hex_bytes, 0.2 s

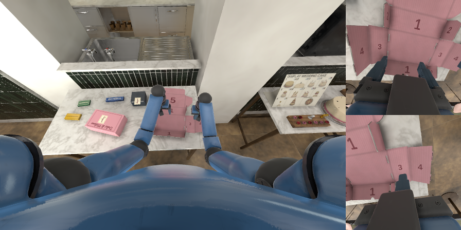R 166 757 413, -8 100 0, 100 8 -5, 0. L -69 705 430, 5 100 3, 99 -5 -9, 85. Base. Head 0 60. Camera 866, 0 87 50, 100 0 0

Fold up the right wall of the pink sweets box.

80FA3180285E81A817FD67EA86E9F18397A77FD19B800800800800800
